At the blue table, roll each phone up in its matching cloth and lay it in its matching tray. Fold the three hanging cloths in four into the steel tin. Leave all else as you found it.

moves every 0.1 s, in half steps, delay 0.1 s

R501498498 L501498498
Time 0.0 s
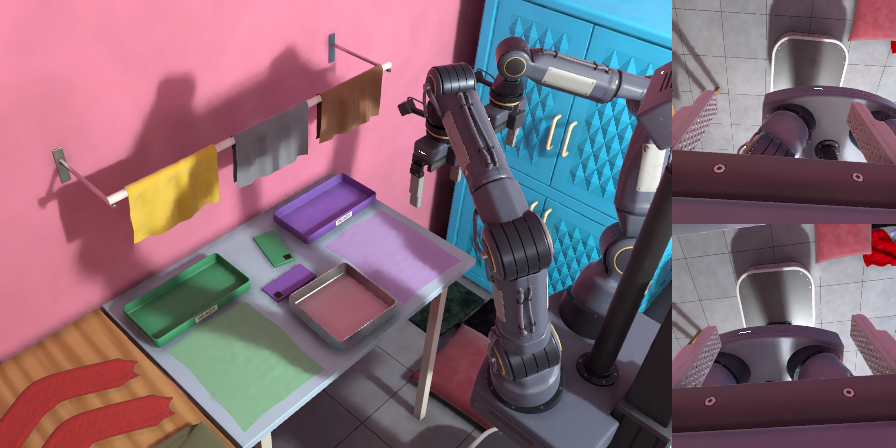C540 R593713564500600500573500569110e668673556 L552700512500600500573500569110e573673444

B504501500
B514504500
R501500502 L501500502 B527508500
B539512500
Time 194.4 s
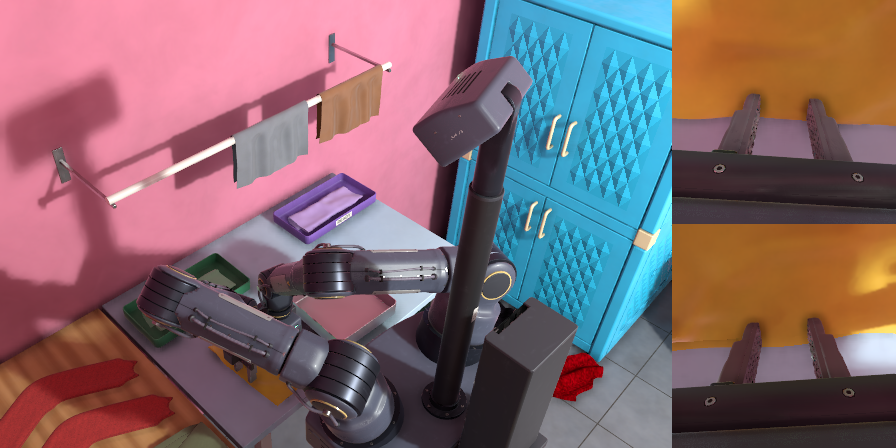C540 R471837528500600500426500567035e501724479 L451837505500600501574500432035e430719459

hold
R504504499 L502504499
R504504499498500501497 L502504499500500500497
R504506499
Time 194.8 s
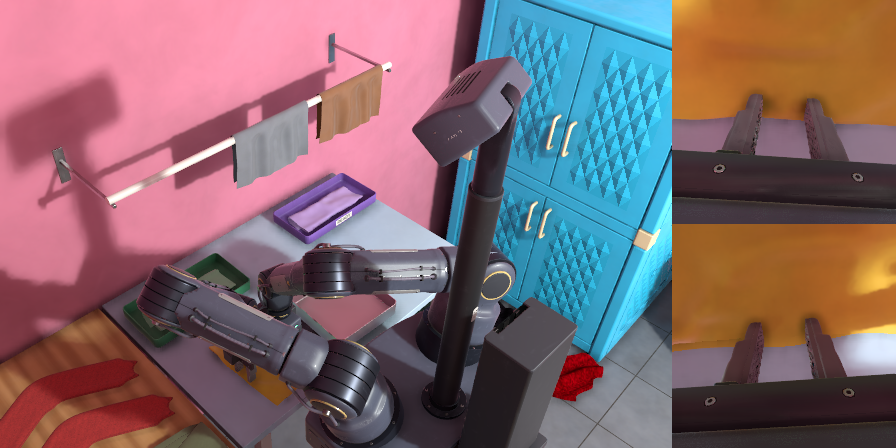C540 R471837528500600500426500567032e501724480 L451837506500600501574500432032e430719459

hold
hold
R504506499500500500496 L504504499498500501496
hold
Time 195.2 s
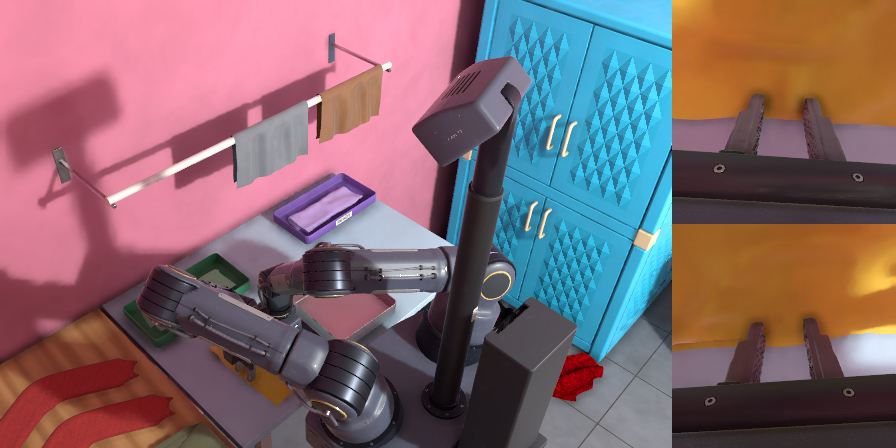C540 R471837528500600500426500567029e501724480 L451837506500600500574500432029e431719459

L504504499500500500500
hold
R504506499500502500496 L502504499500500500496
hold
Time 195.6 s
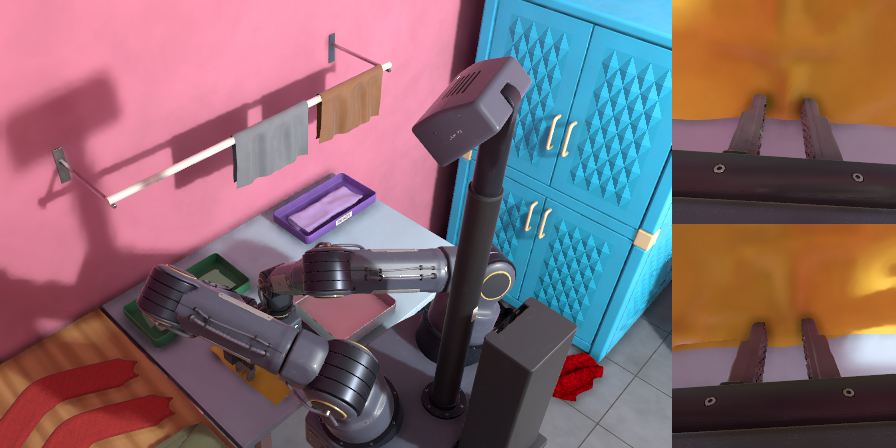C540 R471837528500600500426500568026e501724480 L451837506500600501574500432025e431719459

hold
L504506499
R502506499500500500496 L504506499500500500496
hold
L501504498
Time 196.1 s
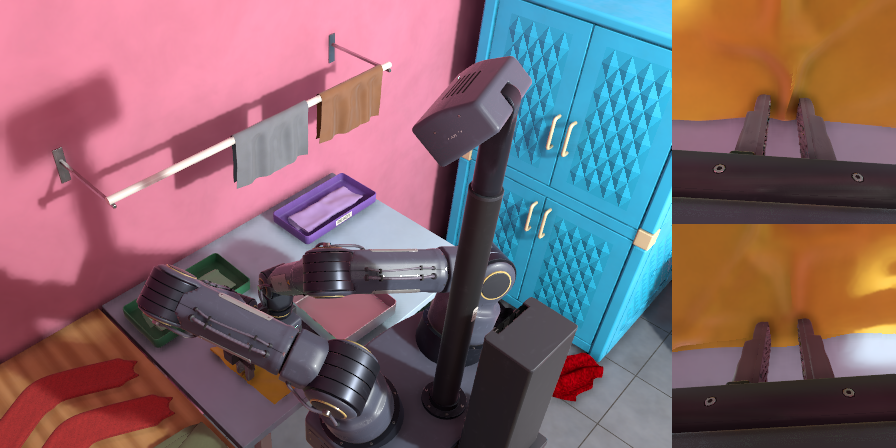C540 R471837528500600500426500568023e501724479 L451837506500600501574500432022e431719459

hold
R504506499500500500496 L502504499500500500496
hold
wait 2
R504506499500500500495 L502506499498500501496
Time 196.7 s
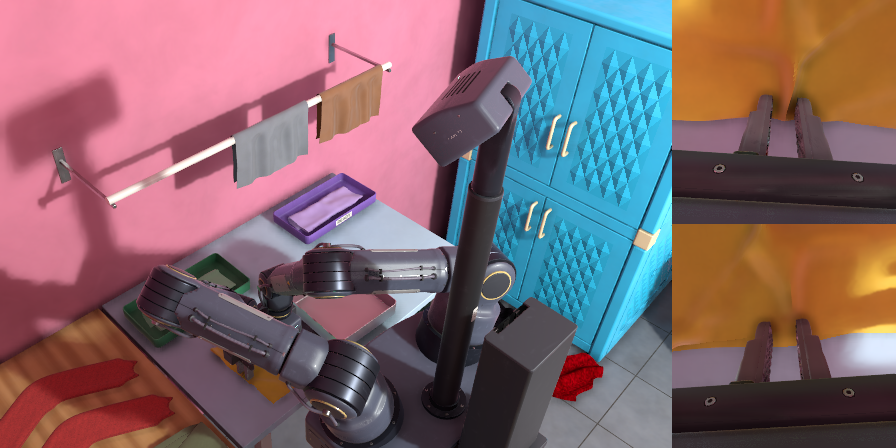C540 R471837528500600500426500568019e501724479 L451837506500600501573500432019e430719459

hold
L503504497
hold
R504506499498500499496 L504506499500500500496
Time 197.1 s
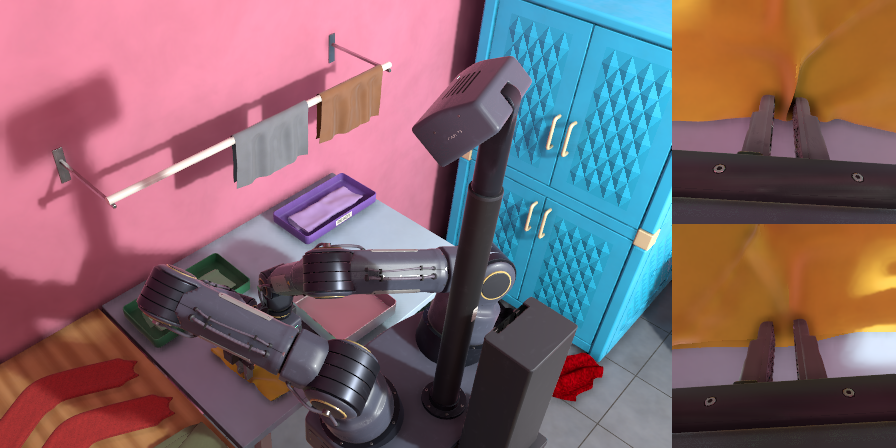C540 R471837528500600500426500568015e501724479 L451837506500600500573500432015e431719459

hold
R502506499500500500500 L503504497
hold
R504506499500500500493 L504506499500500500494
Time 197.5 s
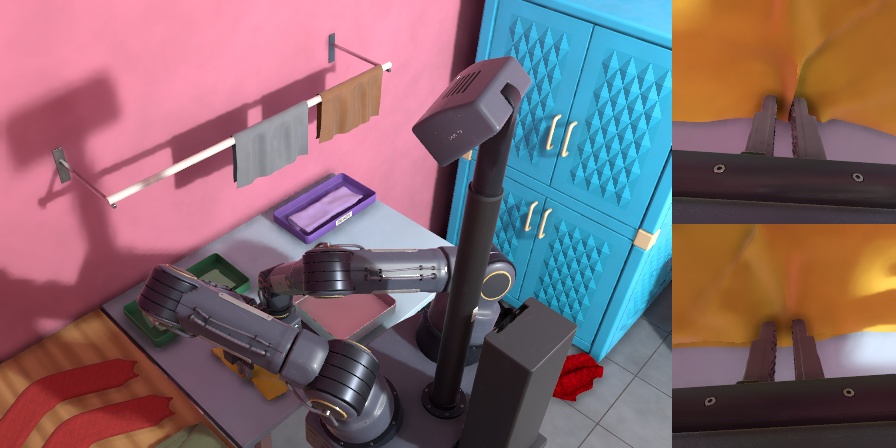C540 R471837528500600500426500568013e501724480 L450837506500600501573500432012e431719459

R504506499500500500493 L504506499500500500494
R504506499500500500495 L503504497
hold
hold
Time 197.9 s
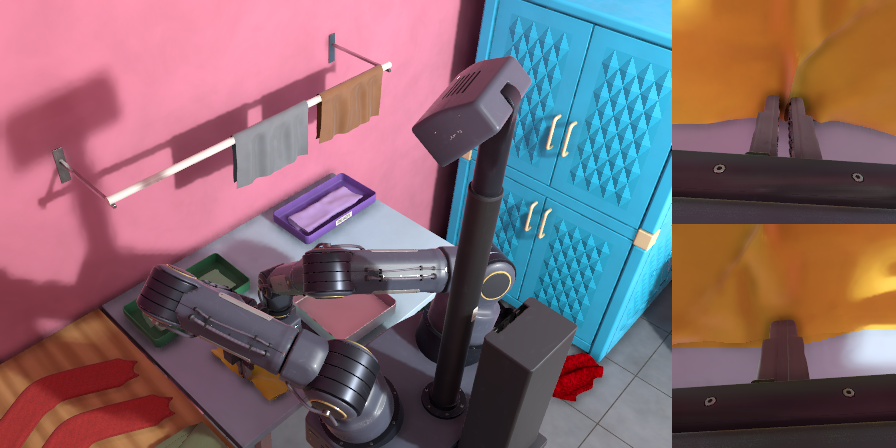C540 R471837528500600500426500568000e501724479 L451837506500600501573501432007e431718459

L503506497
hold
hold
hold
L503504497
hold
hold
L503506497
hold
hold
hold
L503504497
hold
hold
L503506497
hold
hold
hold
hold
L503504497
hold
hold
L504506499
hold
hold
L503504497
hold
hold
L503506497
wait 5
L503504497
hold
hold
L504506499
hold
hold
L503504497
hold
hold
L503506497
hold
hold
hold
hold
L503504497
hold
hold
R502500499
R504500499
R504496499
R504492499
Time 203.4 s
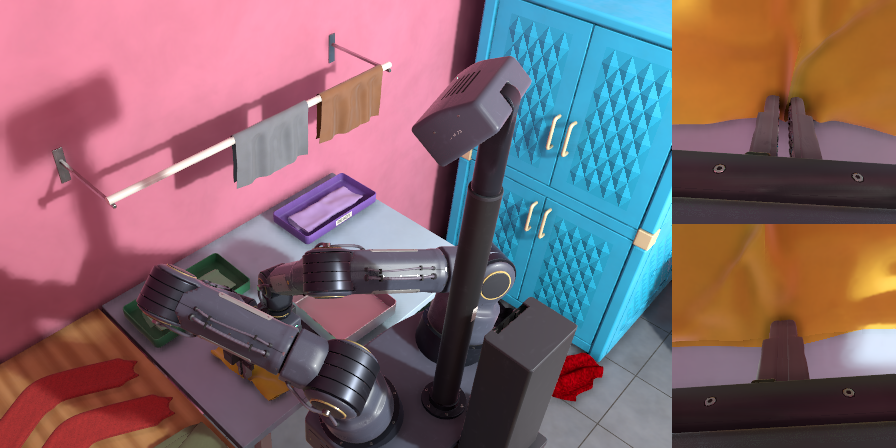C540 R471837528500600500426500568000e501724479 L451837506500600501573501432007e431718459

R502490501
R502492501498500501514
R502494499
R502498499500500500500
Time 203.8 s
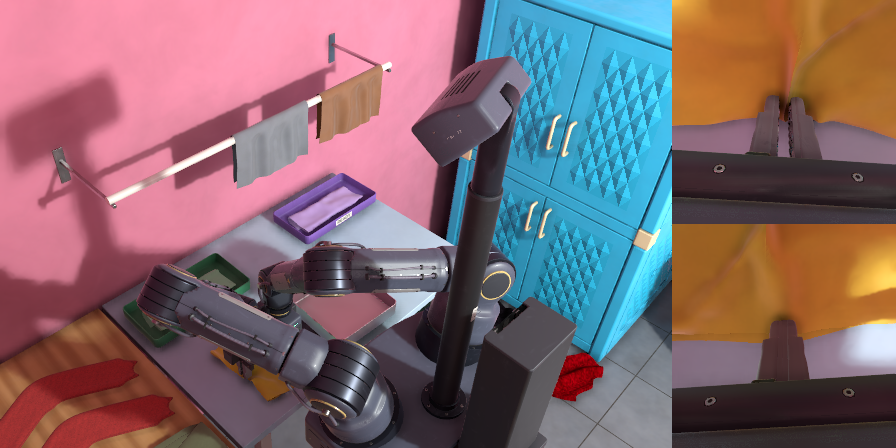C540 R471835528500600499426501568000e501722480 L451837506500600501573501432007e431718459

hold
hold
hold
R502498499500500500514
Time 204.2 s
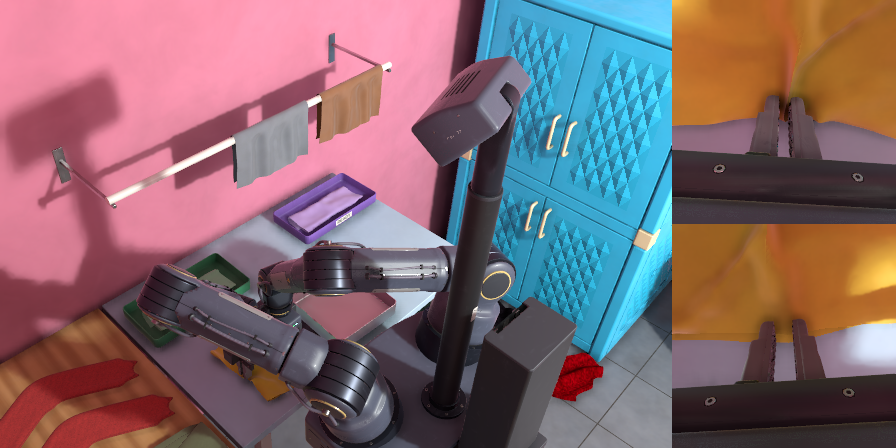C540 R471835528500600500426500568014e501722479 L451837506500600501573501432007e431718459

hold
hold
hold
R502500499500500500514
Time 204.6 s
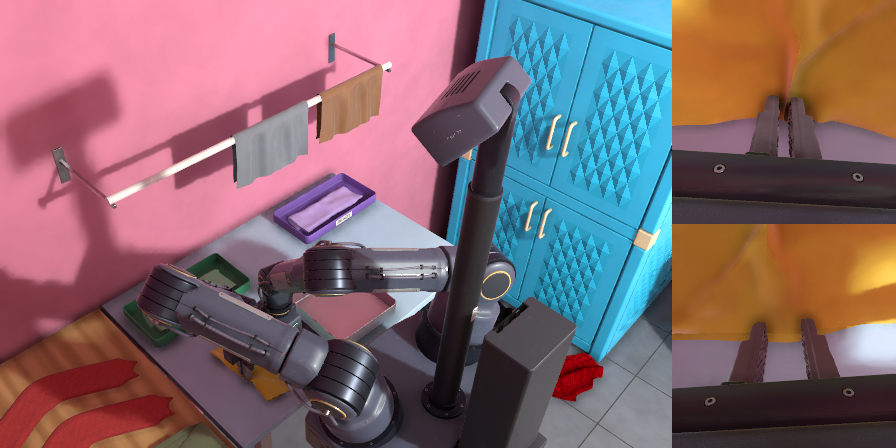C540 R471835527500600500426501568028e501722479 L451837506500600501573501432007e431718459

hold
R502498499
hold
R502498501500500500514
hold
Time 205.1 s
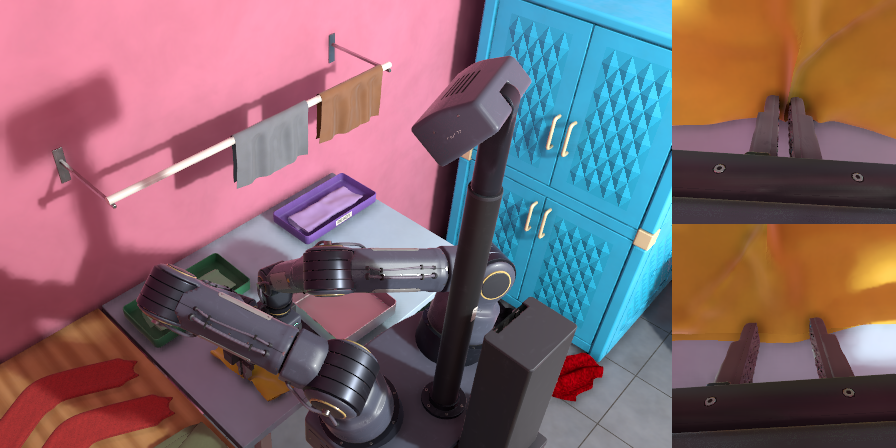C540 R471835527501600500426501568049e501722479 L451837506500600501573501432007e431718459

hold
hold
R502498499501500502514
hold
